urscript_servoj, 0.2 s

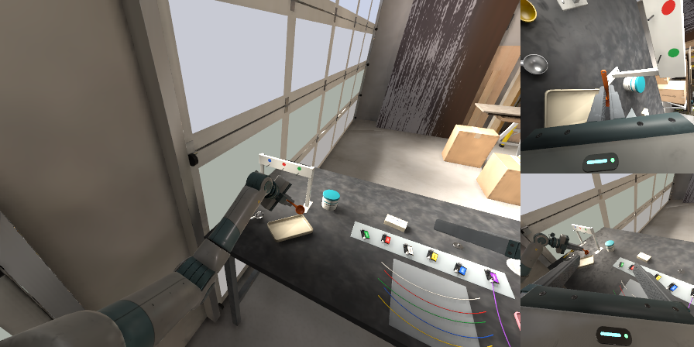R joints 25 39 7 132 -115 82 24, 603 -278 1134, 74 52 -42, 40 -85 -33, 128. L joints 42 10 -16 80 -152 73 72, 848 156 907, 64 -30 -71, 56 -44 70, 9. Torso joints 741. Camera 140 30 1488, 80 30 -53, 35 -94 0
servoj([0.4347, 0.6741, 0.1305, 2.3099, -2.0108, 1.4318, 0.4190]) # right
rq_move(0) # right
servoj([0.7291, 0.1809, -0.2798, 1.3997, -2.6552, 1.2777, 1.2597]) # left
rq_move(237) # left
set_torso([0.741])

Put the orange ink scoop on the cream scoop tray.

servoj([0.7400, 0.1533, -0.2189, 1.3598, -2.6108, 1.3803, 1.6267]) # left
rq_move(254) # left
